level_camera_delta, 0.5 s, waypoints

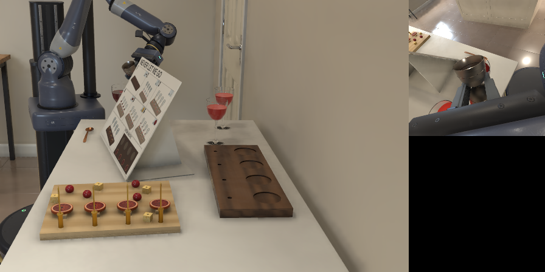R -251 353 1771, -51 62 -60, -76 1 65, 28. Base. Camera 1348, 1 31 95, 100 -3 0

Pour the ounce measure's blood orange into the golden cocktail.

R565424493489472508490
